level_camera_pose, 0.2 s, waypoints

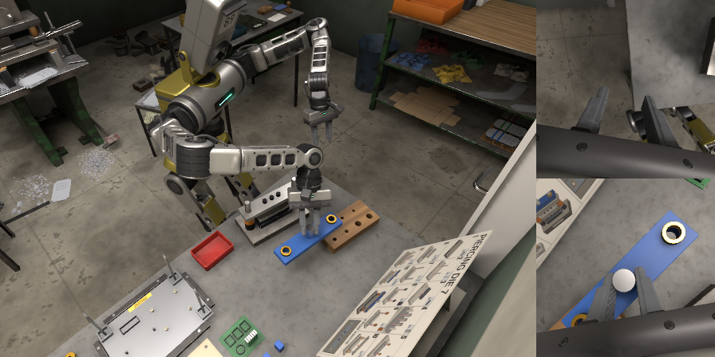R 90 792 549, 3 87 -49, -100 0 -6, 24. L 166 792 932, 12 97 -22, -89 0 -45, 43. Base. Camera 935, -2 73 69, 100 3 0
R523698387503587451400500494024 L542698483512597478411500455043 B500500500

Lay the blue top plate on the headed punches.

R516690397502587450400500496012 L541698483512597478411501455043
